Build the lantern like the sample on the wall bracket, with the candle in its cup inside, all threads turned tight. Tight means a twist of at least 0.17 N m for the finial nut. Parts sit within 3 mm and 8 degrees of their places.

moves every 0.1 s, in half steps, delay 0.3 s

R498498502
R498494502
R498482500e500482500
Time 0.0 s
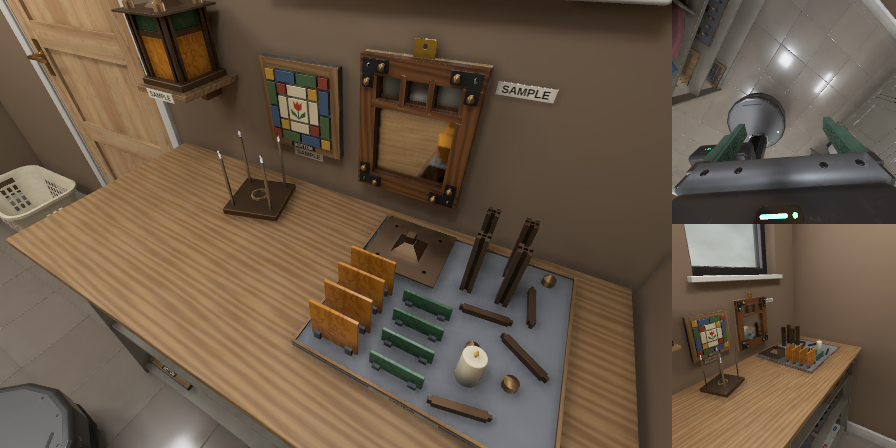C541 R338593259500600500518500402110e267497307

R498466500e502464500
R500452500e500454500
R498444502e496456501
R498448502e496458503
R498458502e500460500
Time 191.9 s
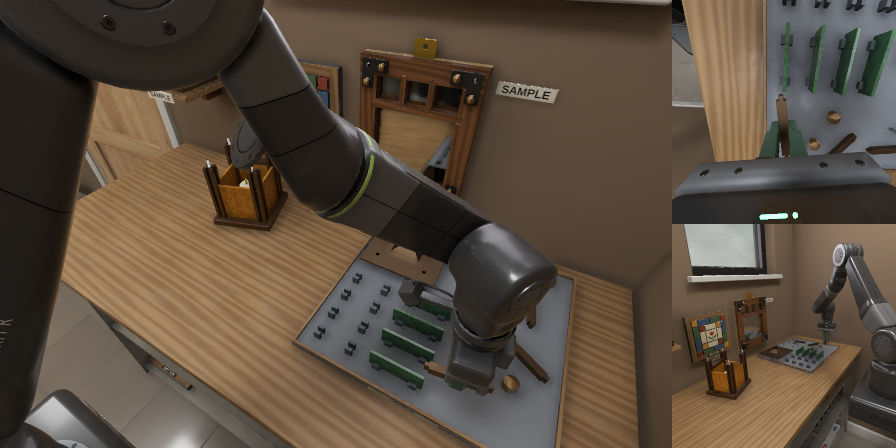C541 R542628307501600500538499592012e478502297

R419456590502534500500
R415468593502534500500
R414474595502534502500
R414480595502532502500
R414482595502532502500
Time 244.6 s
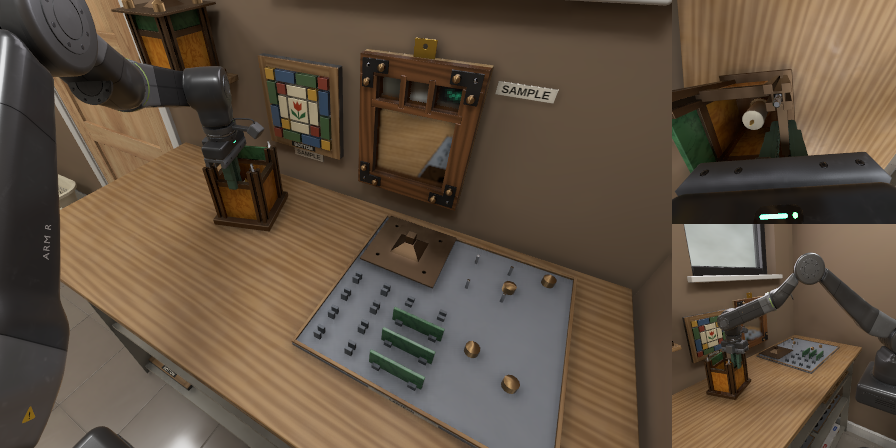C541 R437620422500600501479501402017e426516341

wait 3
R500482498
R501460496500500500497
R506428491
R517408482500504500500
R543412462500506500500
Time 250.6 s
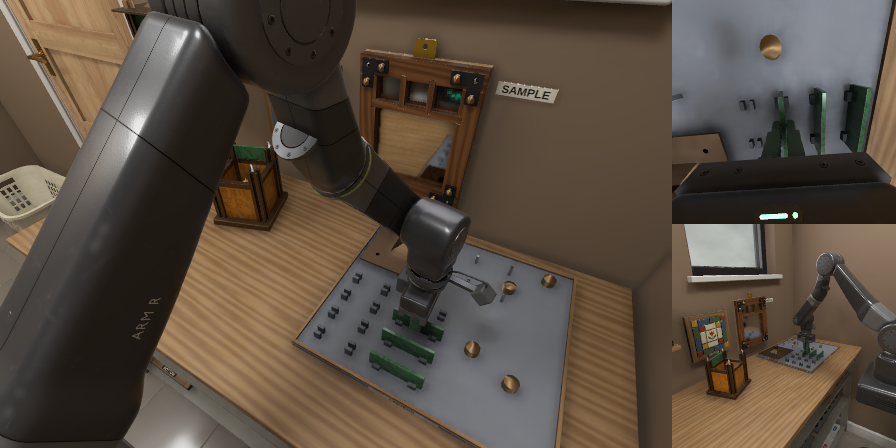C541 R535644340500600500448500414005e488509314

R500482500
R498460500502498500500
R489426506502492500500
R475404517500484500500
R451402541500472500500
R429418562500460500500
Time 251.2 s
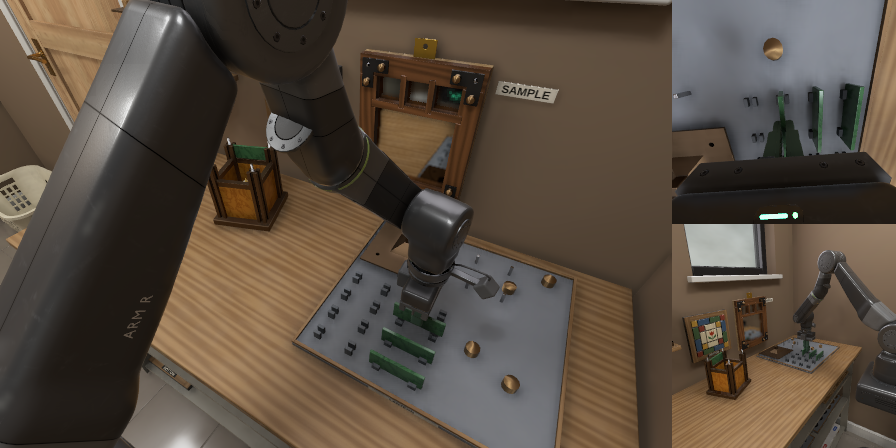C541 R535638340500600500449500414005e486507312

R414438577502454500500
R407454585502452500500
R403464585502450500500
R403468585502450500500
R403468585502450500500
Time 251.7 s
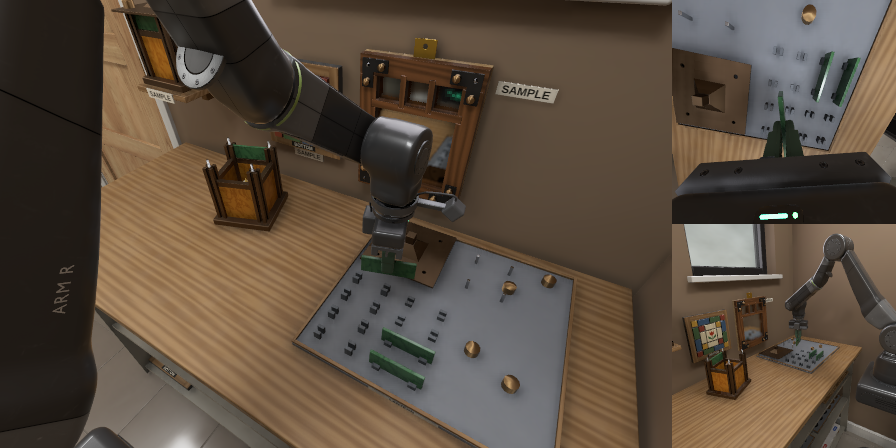C541 R519617355501600501480501402005e470495309

R403468585502448500500
R403468585502446500500
R403470585502446500500
R403470585502446498500
R403470585502446498500
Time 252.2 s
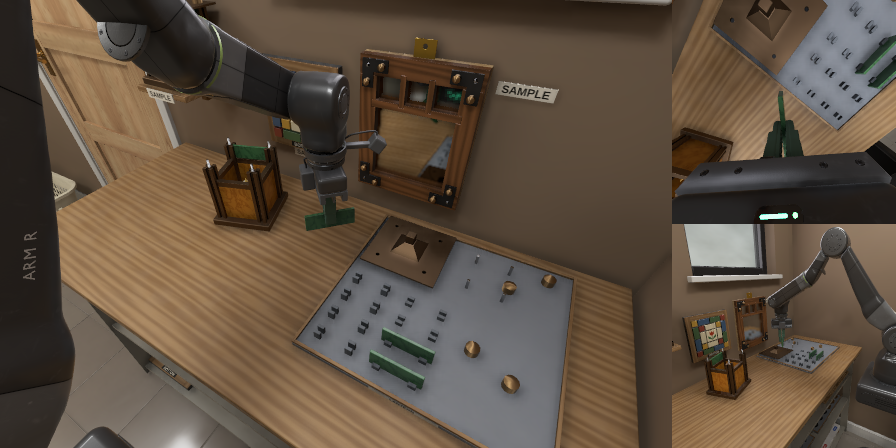C541 R493608378501600502527502404005e454493314

R405468585502448500500
R405468585502448500500
R405468585502450498500
R405468585502454498500
R405470585502456498500
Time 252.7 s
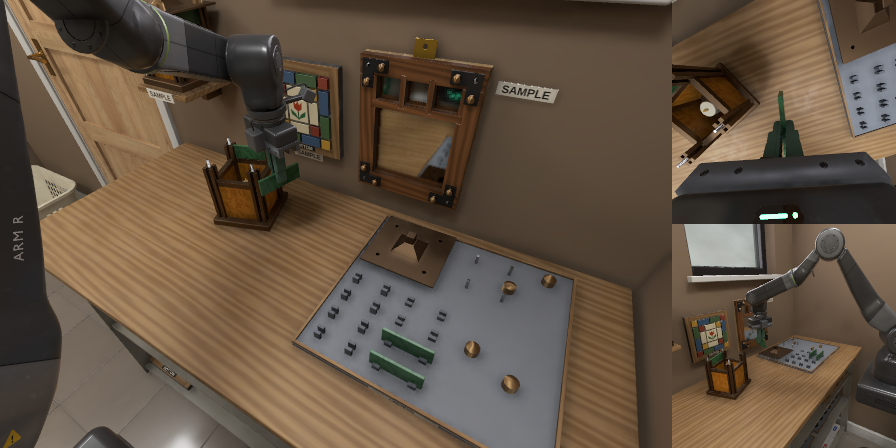C541 R467600402501600504570502429005e441496322

R405470583502458500500
R407472583502462500500
R412480579502466498500
R427502564502476498500
R446522546502488500500
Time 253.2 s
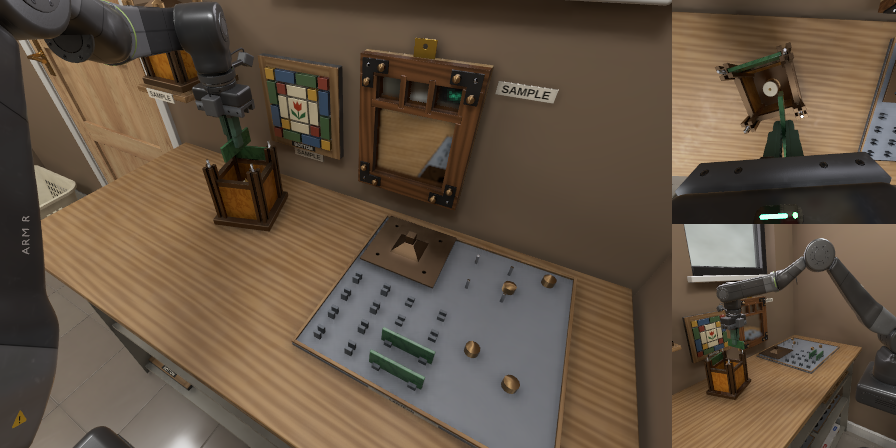C541 R441593425501600505593501464005e429506333

R472530522500496502500
R493526506
R502512498
hold
hold
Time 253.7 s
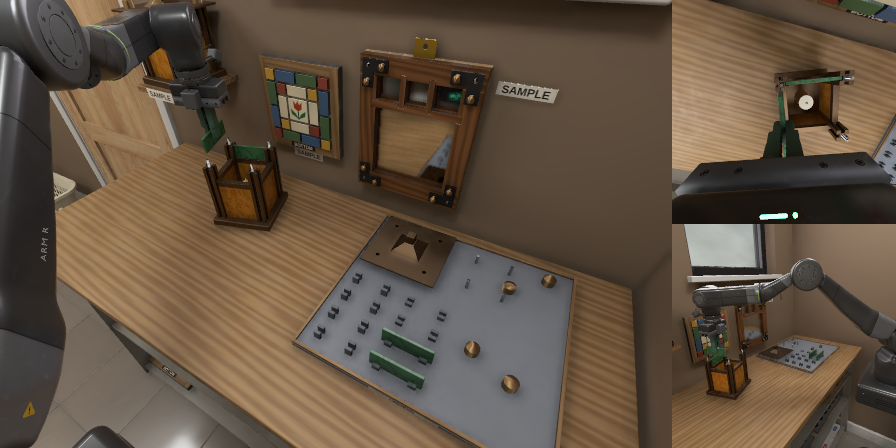C541 R426596439501600505598500478005e420520344

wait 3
R503498495
hold
hold
R502498498
hold
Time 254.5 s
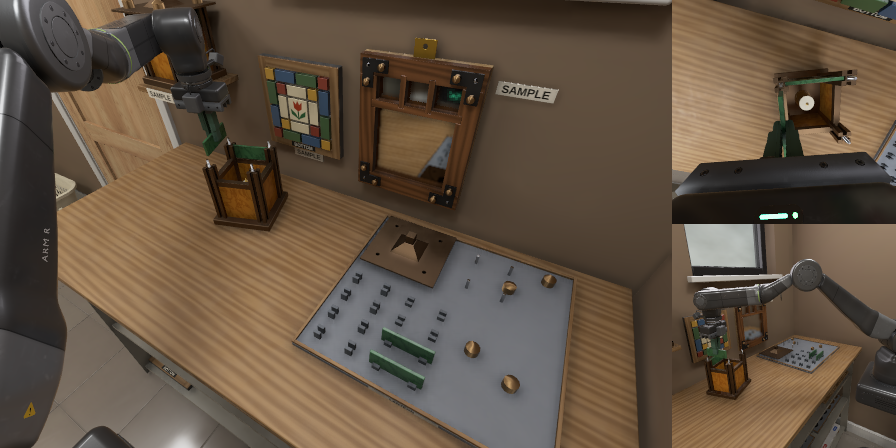C541 R426597438501600505598500478005e420521344

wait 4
R501508496502500500500
R501518496
R499522496
R500520498
R500514498
R502508498
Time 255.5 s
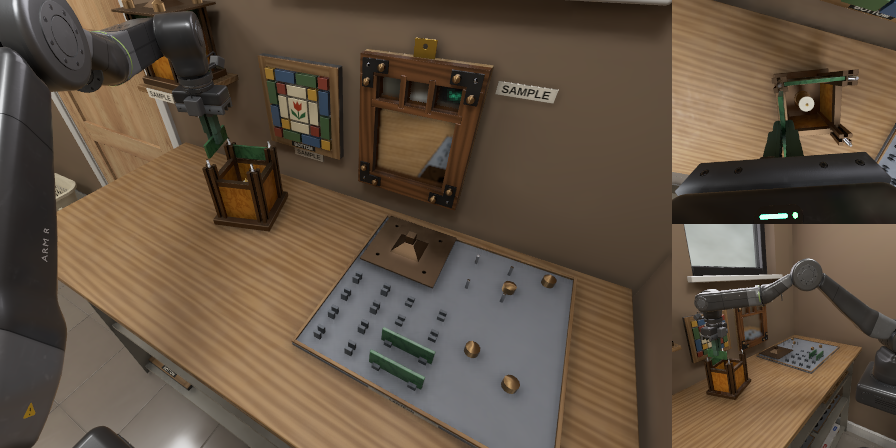C541 R427599438501600506598500478005e420521344

R501504496
R501502494
R499504494
R499508496
hold
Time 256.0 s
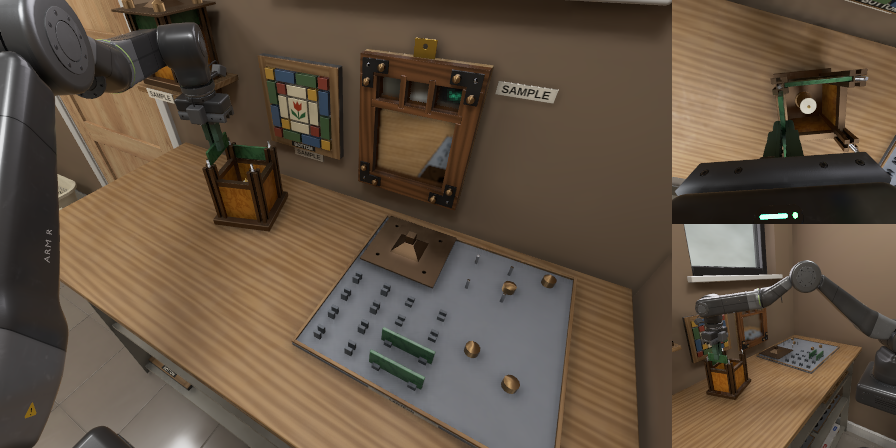C541 R427604438501600506598500478005e420522345

hold
hold
hold
hold
R502510498494500501500
R502522500490500502500
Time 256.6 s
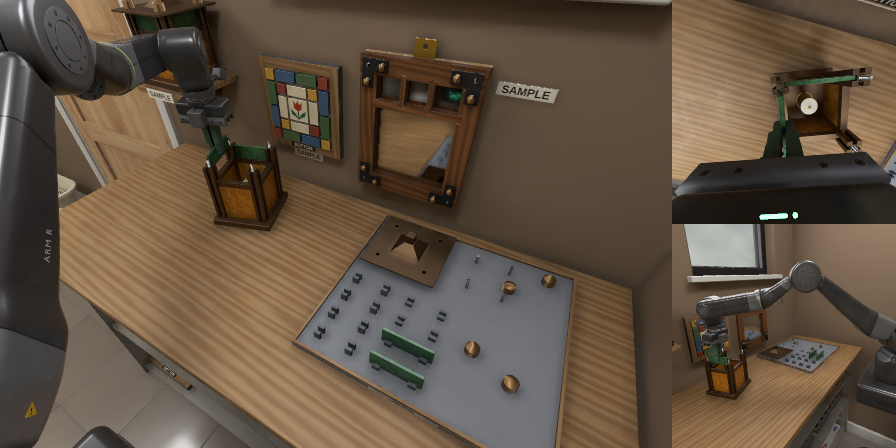C541 R426605438501600506598500478005e420522345

R502532500492500502500
R502528498
R501522496
R502512498
R502504498
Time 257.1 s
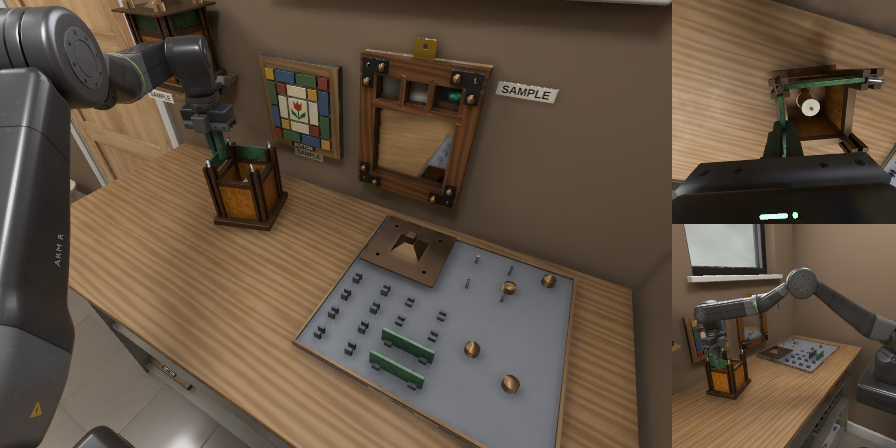C541 R427611439501600501598500478005e420527348

hold
hold
hold
R500500498500500500511
hold
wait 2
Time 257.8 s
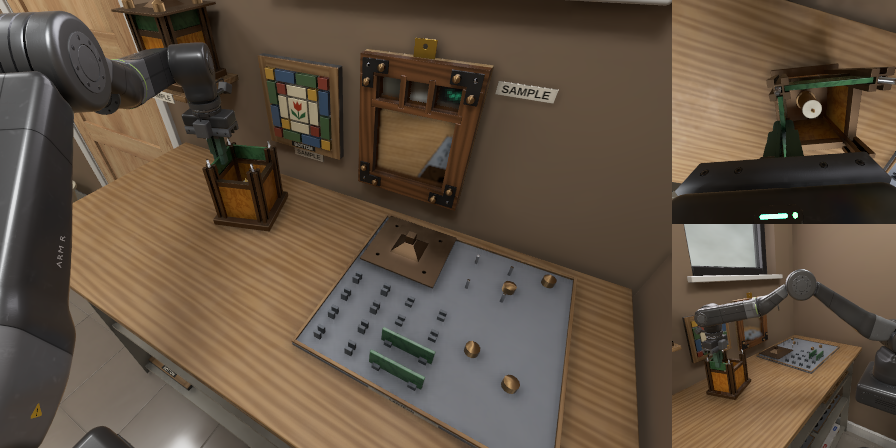C541 R427613438500600501598500478005e420528349

hold
hold
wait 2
R502480498
R503458495500498500504
R506428491502496500500
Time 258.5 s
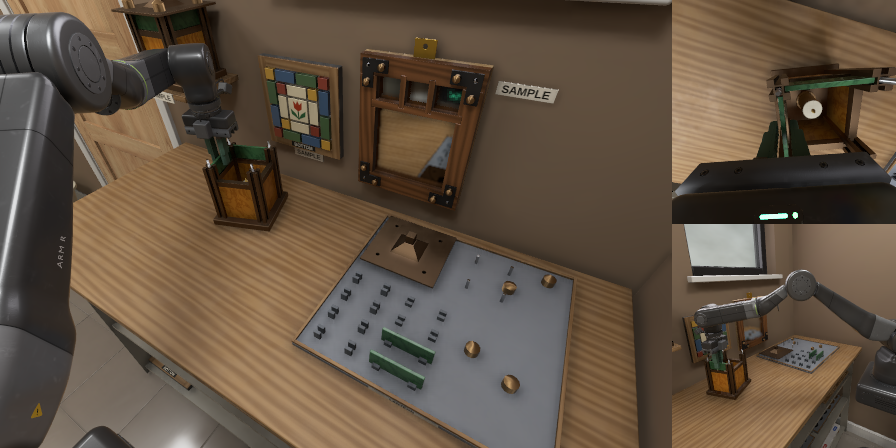C541 R427613438500600501598500478016e420529349

R516412478500492500500
R541426453500482500500
R567456429500474500500
R582486412500470500500
R588510402500468500500
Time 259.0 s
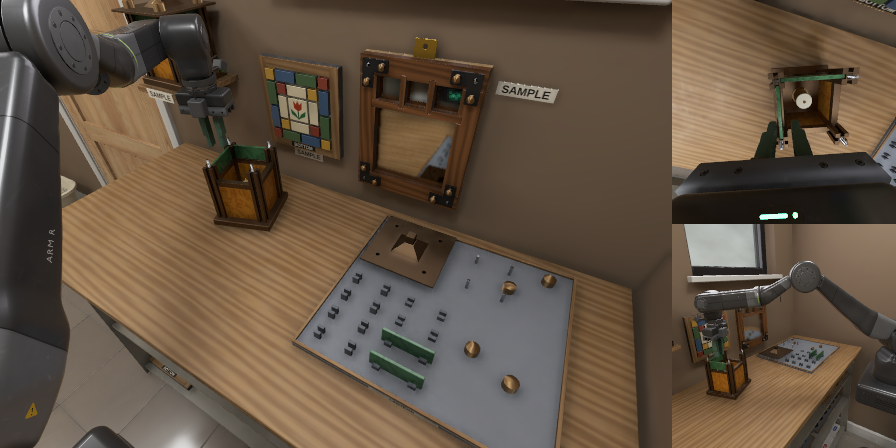C541 R429598436500600501599500483020e421522345

R590524400498466500500
R590528400498466498500
R590530402500466498500
R590530402500466500500
R590530402500466500500
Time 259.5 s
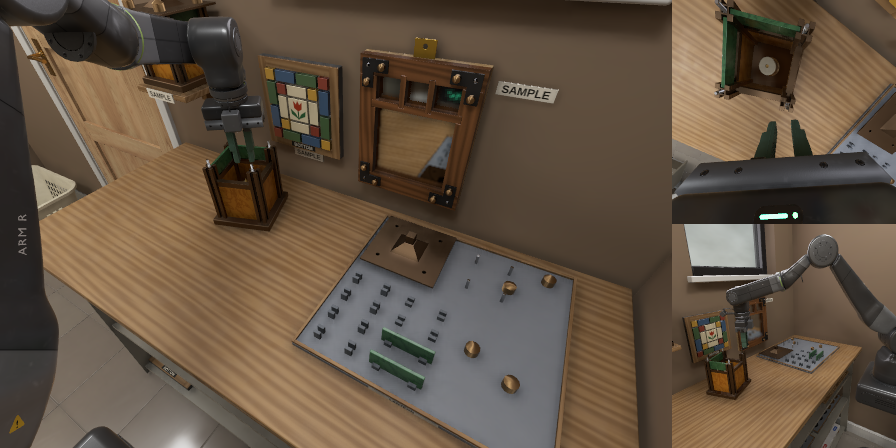C541 R452599412500600501599500512020e432502330

R590530402500464498500
R590530402500464498500
R590530402498464498500
R590530402498466498500
R590530402500466500500
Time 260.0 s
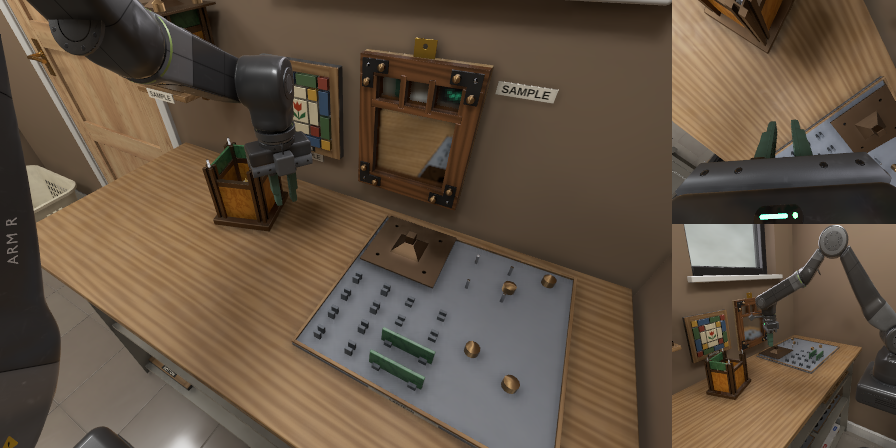C541 R476607386500600501590499543020e443494318

R590530400500466500500
R590530402500468498500
R588530402498470498500
R588532402498472498500
R588534404500474498500
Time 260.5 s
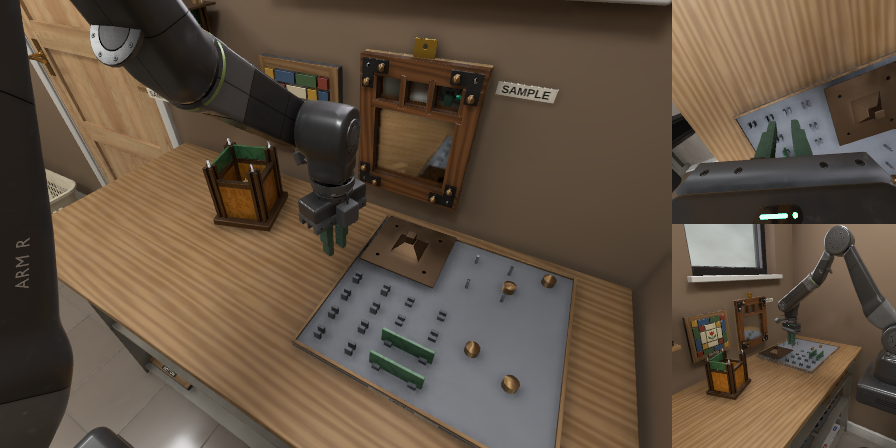C541 R500616360500600501572500569020e457491310

R583536409500478500500
R568542425500484500500
R551546442500490498500
R530542465
R511530485
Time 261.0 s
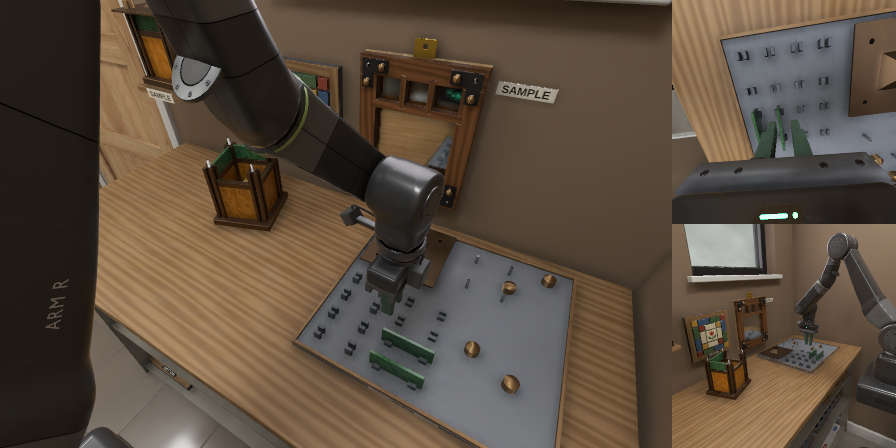C541 R521624337499600501555500583020e473493304

R502514498
R498504498
hold
hold
R498498500
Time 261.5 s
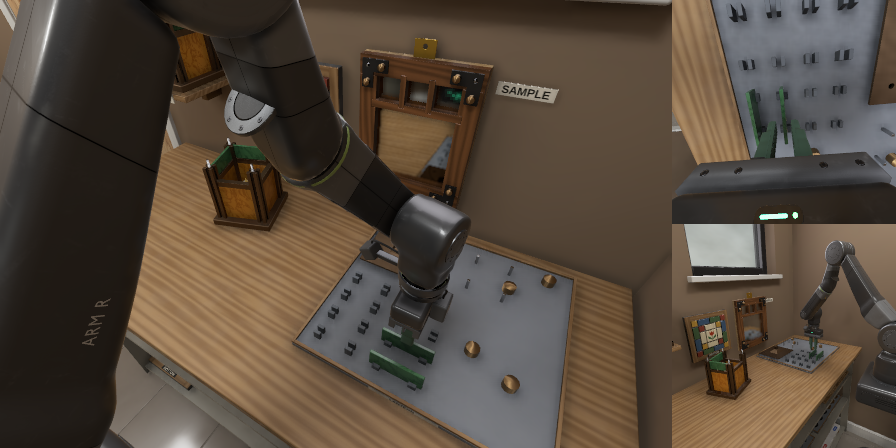C541 R529634329500600500552500586020e482499305

hold
R496498501
R495498503
hold
hold
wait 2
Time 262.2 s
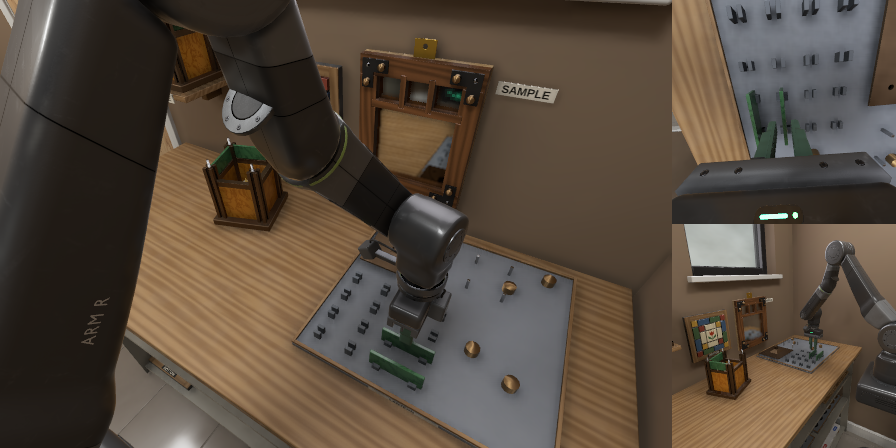C541 R529634329500600500552500586020e482499305

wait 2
R500510498
R500522498
R500534498
R500538498
R498532498
R498520498
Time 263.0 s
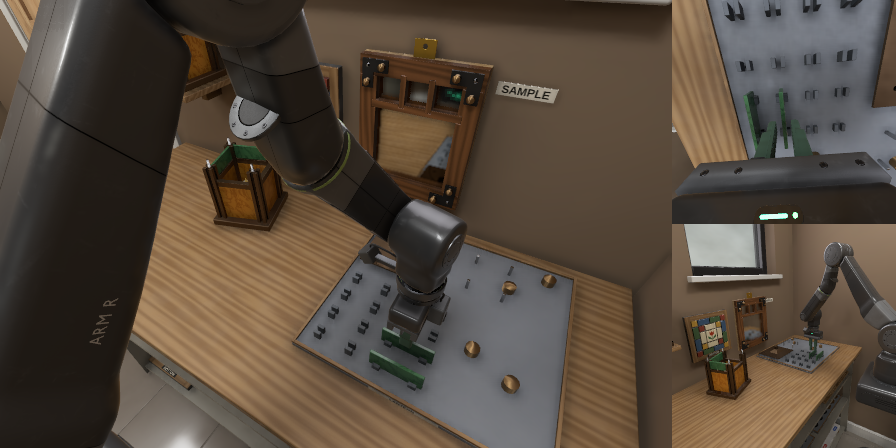C541 R529637329500600500552500586020e483500306

R498510498
hold
hold
R498500500500500500480
hold
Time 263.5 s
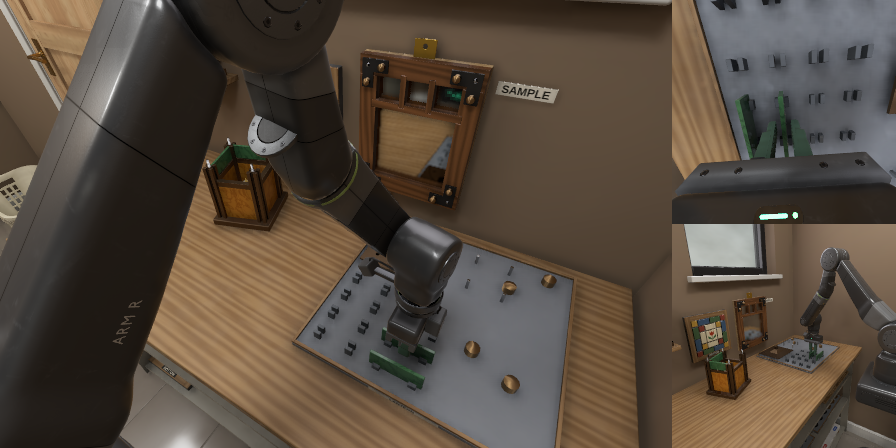C541 R529644329500600500552500586020e486505309

hold
hold
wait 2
R500482498
R498462500
R490436510500504500500
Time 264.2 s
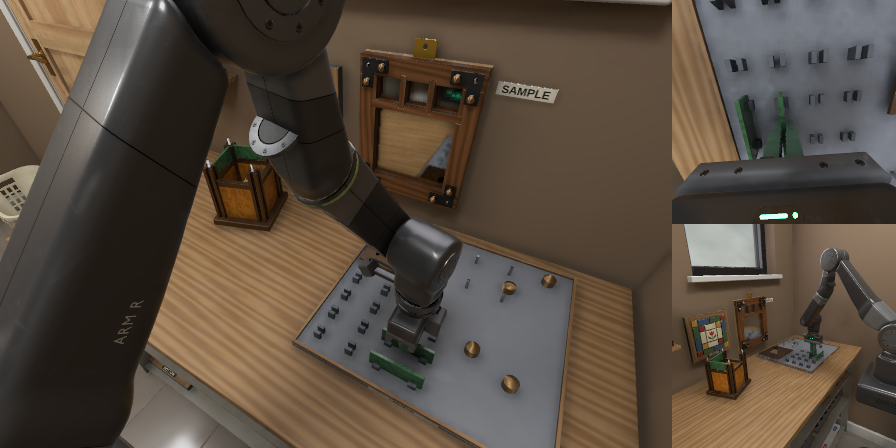C541 R529644329500600500552500586005e486505309

R479418525500510500500
R460420551500518500500
R441434578500528500500
R430448594502532500500
R427454599502534500500
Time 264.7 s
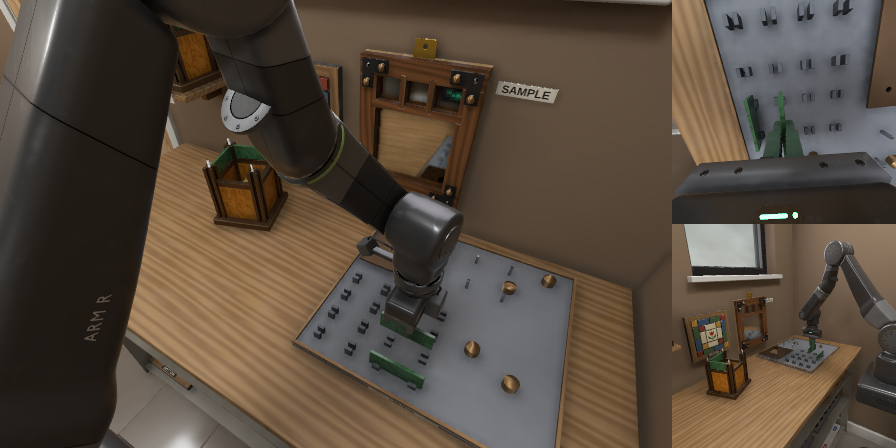C541 R528634331500600500554500584005e480498305

R426460597502534502500
R427460599502536502500
R427460599504538501500
R425460599504540501500
R425460599502542502500
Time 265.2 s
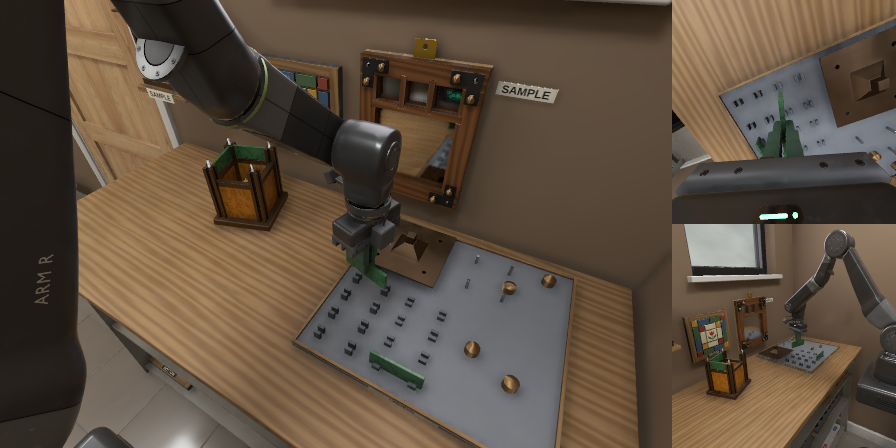C541 R510618356501600501576499565005e463492309

R427460601502542502500
R428460599502540502500
R426462597502538502500
R427460599504538501500
R427460599504538501500
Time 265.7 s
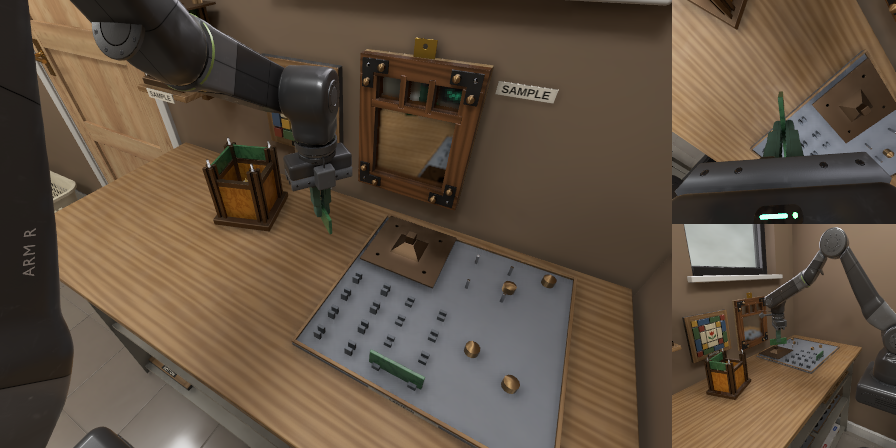C541 R492608380501600502593498536005e451494317

R428460599502534502500
R428462597502532502500
R430466596502530502500
R433474589502526502500
R446498573502518502500
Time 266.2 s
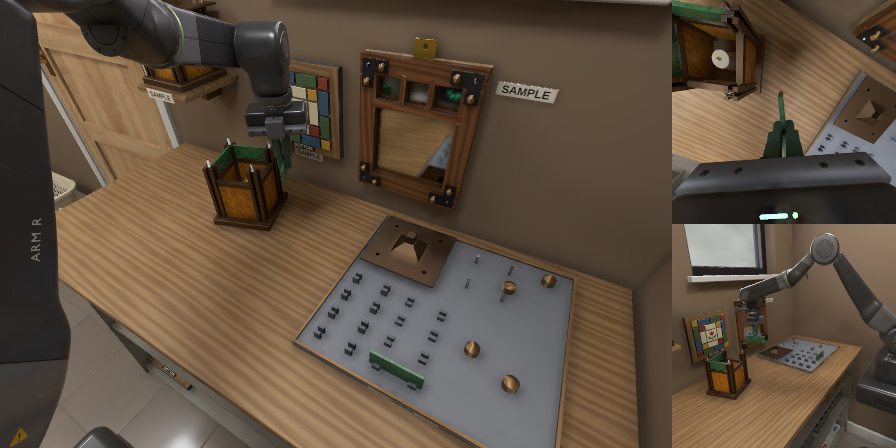C541 R470597410502600504600499499005e441501327

R462518551
R481526526502502500500
R493524507
R501514496
hold
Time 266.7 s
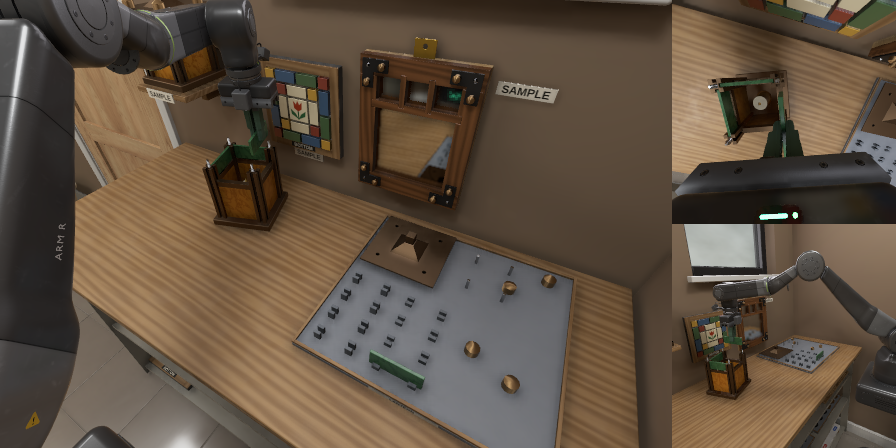C541 R454594432502600505598499479005e434514340

hold
R500498498
hold
hold
hold
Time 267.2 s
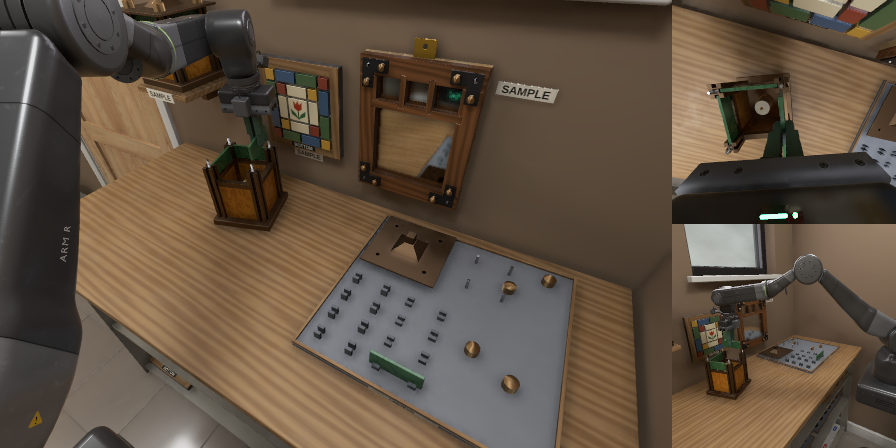C541 R453598433502600505598499479005e433516342

hold
hold
hold
R503496495
R505496493
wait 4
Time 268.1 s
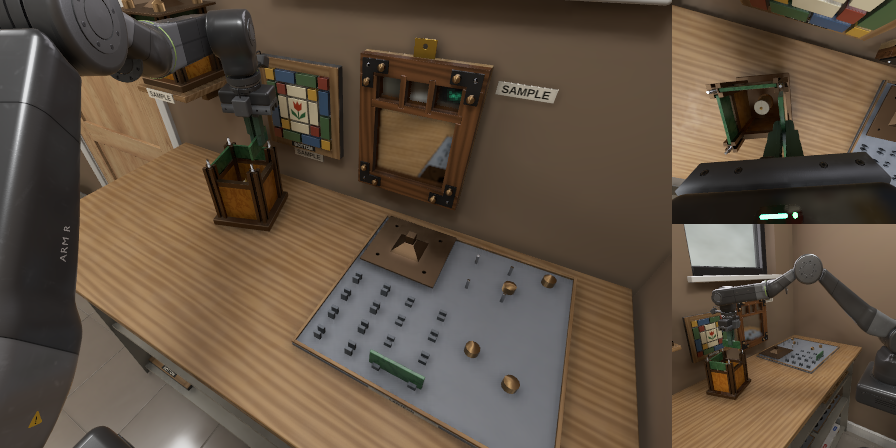C541 R454598433502600505598499479005e434516341

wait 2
R500508498
R500518498
R502522498
R502518498
R502514498
R500510498
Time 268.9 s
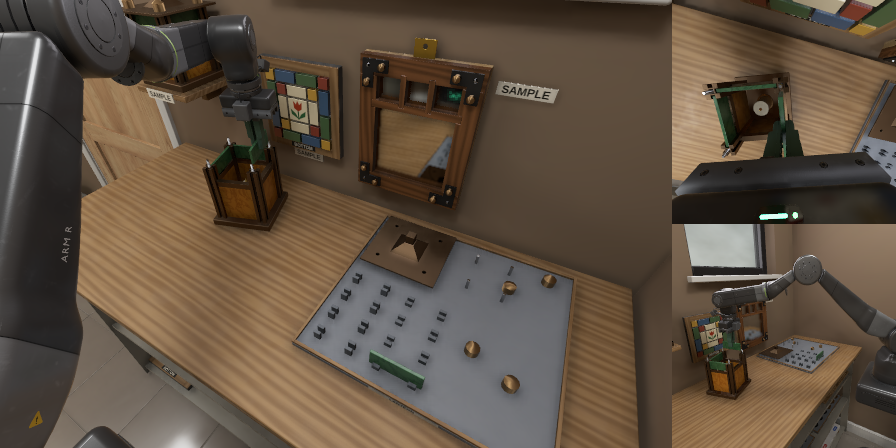C541 R453601433502600505598499479005e434517342

R501504496
R501502494
R501504494
R499508496
hold
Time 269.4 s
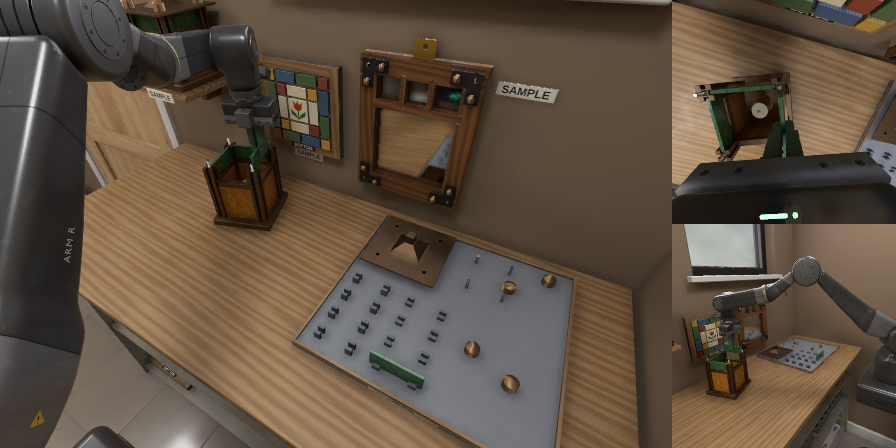C541 R454604433502600505598499479005e434518343

hold
R502498498
hold
R502500498
R502510498496502501500
R502520498492502502500
R500528500492500502500
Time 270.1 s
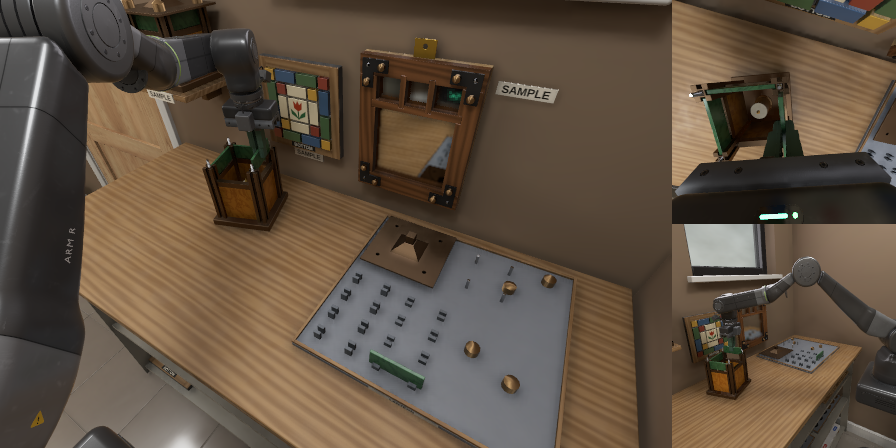C541 R454606432502600505598499479005e434518343

R502528498
R501522496
R501512496
R500506498
hold
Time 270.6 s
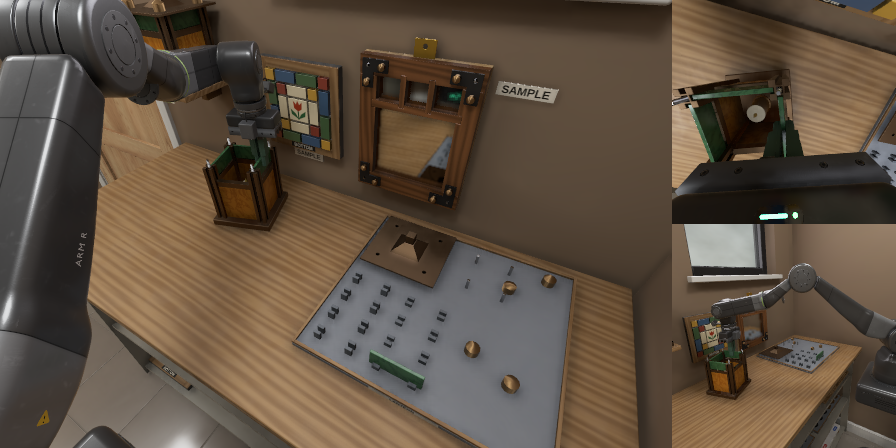C541 R454612433501600500598499479005e434523346

hold
hold
R502500498500500502511
hold
R502500498502500500500
hold
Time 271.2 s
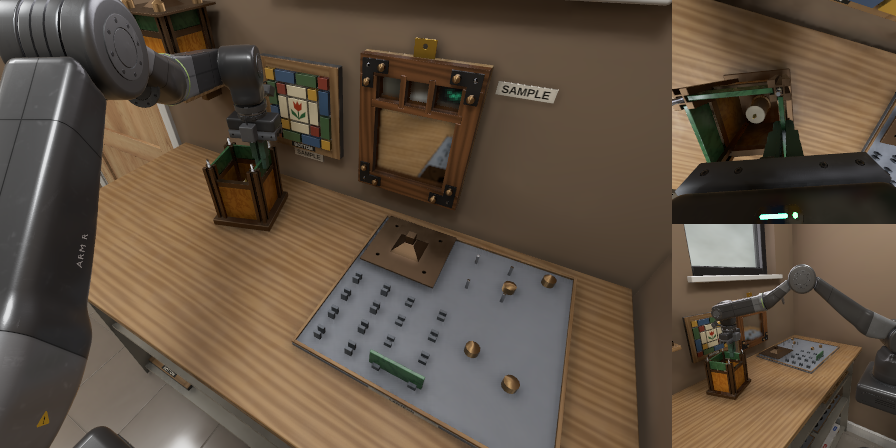C541 R454613433501600500598499479005e434524347

hold
hold
hold
hold
hold
hold
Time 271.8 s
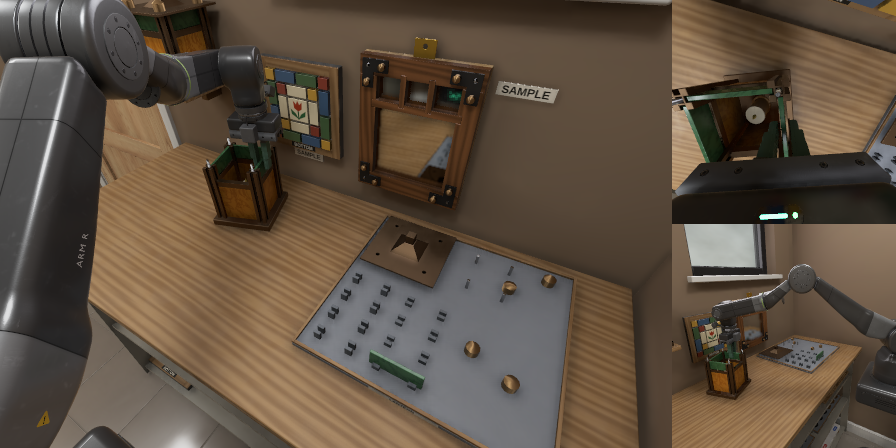C541 R454614433501600501598499479016e434524347

R500480498
R501460496500500500504
R504438489500496500500
R512430477500492500500
R530446449500484500500
R549476420500476500500
R562502397500470500500
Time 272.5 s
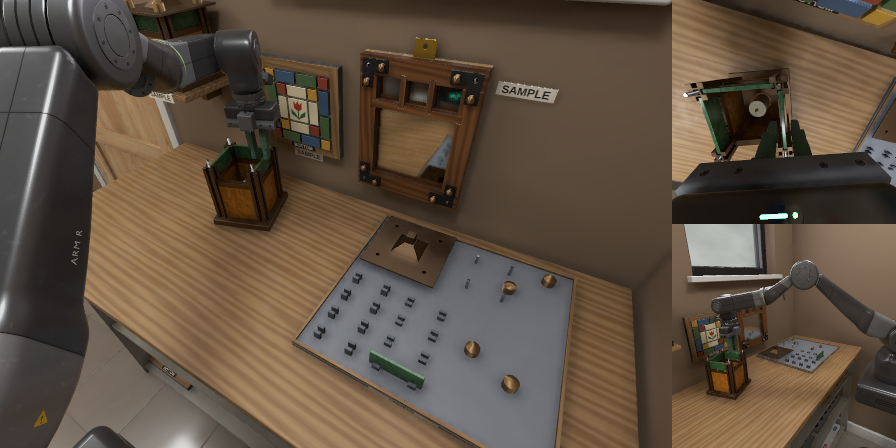C541 R454606432501600501598499480019e434521345

R565518389498468500500
R566526386498466500500
R568528386500464500500
R568528384500462500500
R568528384500460500500
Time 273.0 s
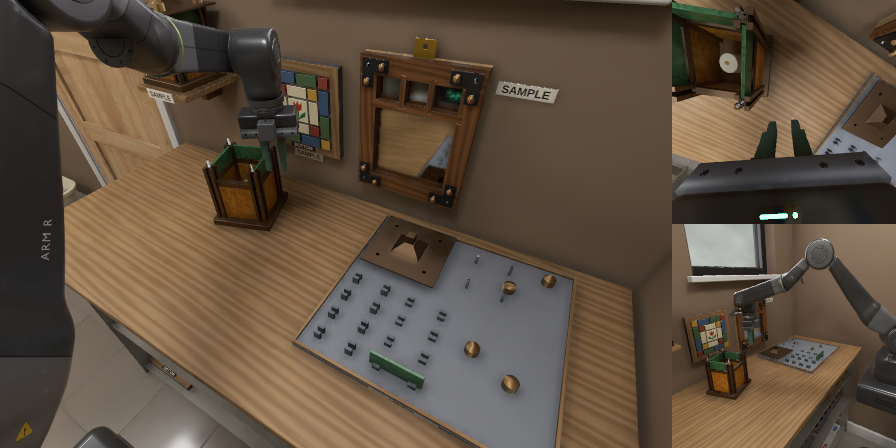C541 R468602408500600500600500505020e440504331

R566528386498458498500
R566526386498458498500
R567526388500460500500
R566528386500460500500
R566528386498460498500
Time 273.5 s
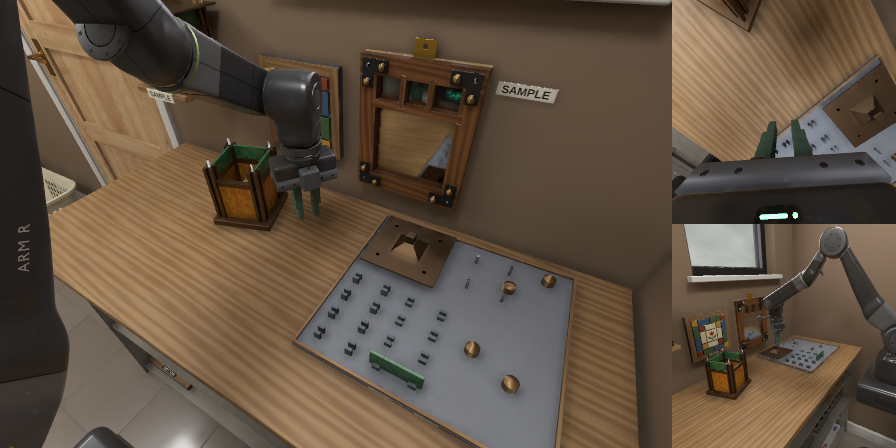C541 R485610381500600501593500537020e449493317

R567528388498462498500
R567528388500466500500
R566528386500468500500
R566530386500468498500
R562534393500472498500
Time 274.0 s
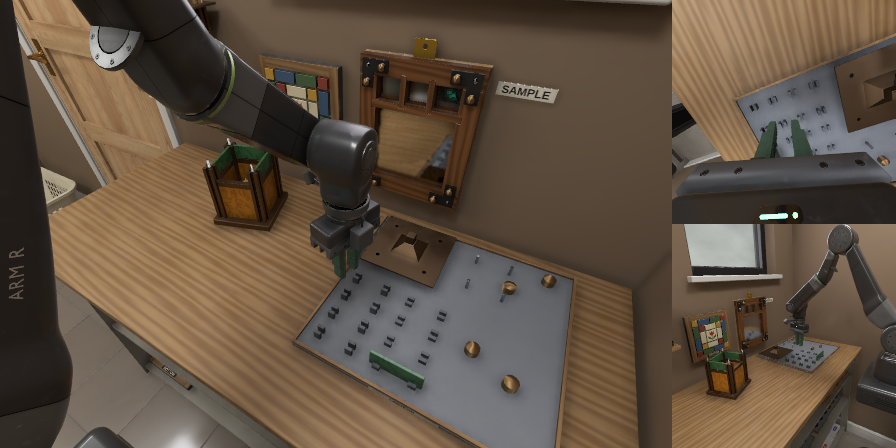C541 R505618348500600500571500570020e460490306

R551542412498480498500
R538546435498488498500
R521540463
R507528484
R499514496
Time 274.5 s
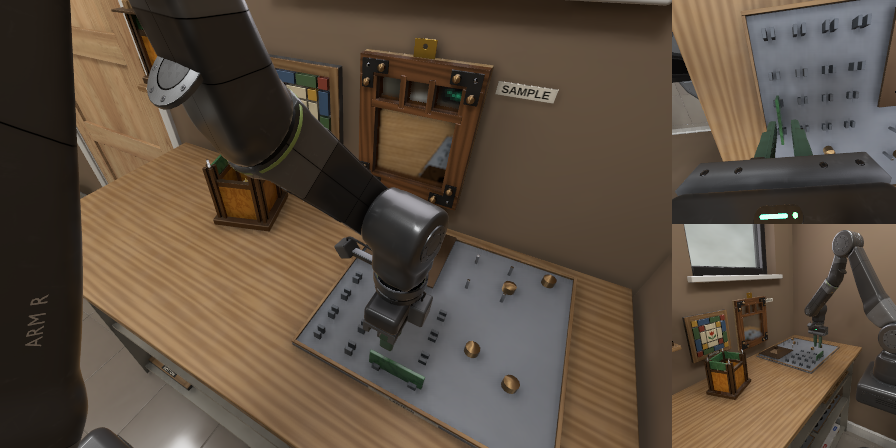C541 R521628321500600500552500585020e474491299

R498504498
hold
hold
hold
hold
R498498500
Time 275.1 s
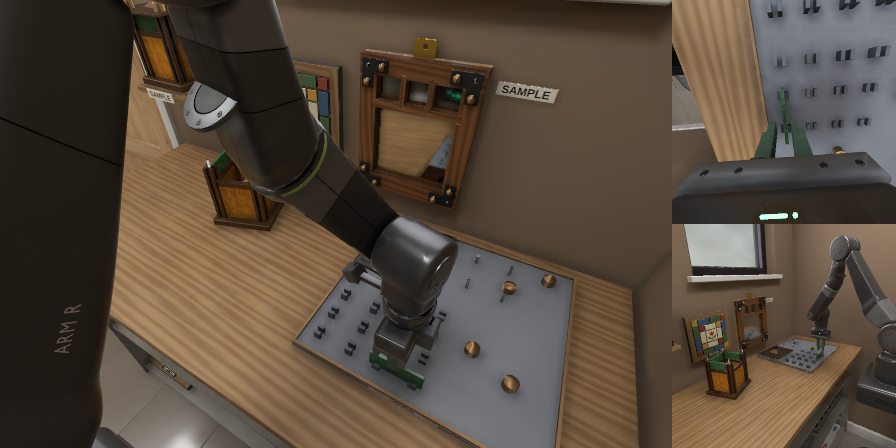C541 R523634318500600500552500586020e480495300

R496500503
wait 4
R498498498
hold
hold
R498508498
R498520498
R500534498
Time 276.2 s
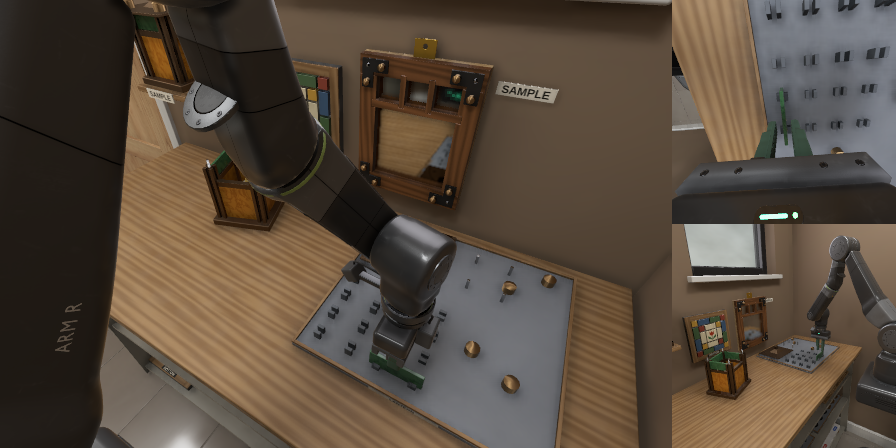C541 R522634318500600500552500586020e480495300

R500540498
R498532498
R498520498
R498510498
hold
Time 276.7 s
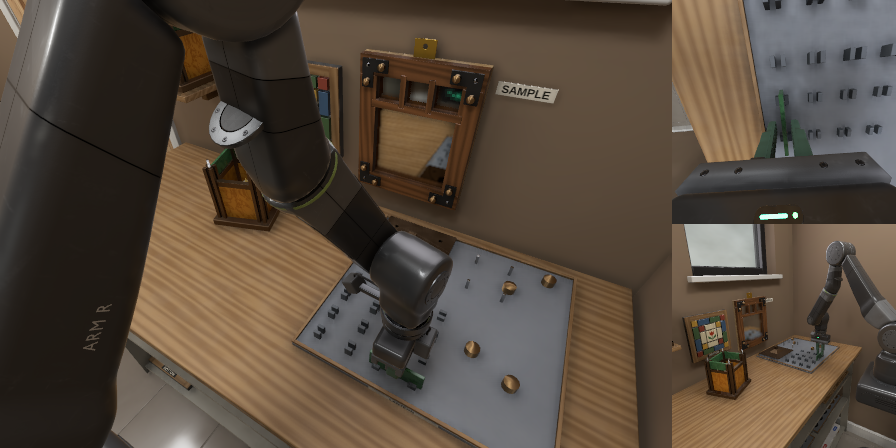C541 R523641318500600500552500586020e483499304

R498500500
R498500500500500500480
hold
R500498498
hold
hold
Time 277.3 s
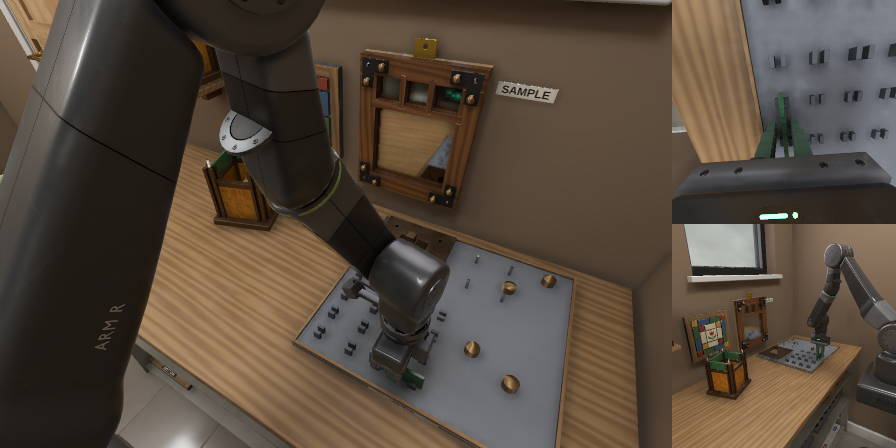C541 R522644318500600500552500586020e485501305

hold
R498480500
R496460501
R488434511502498500500
R475418528
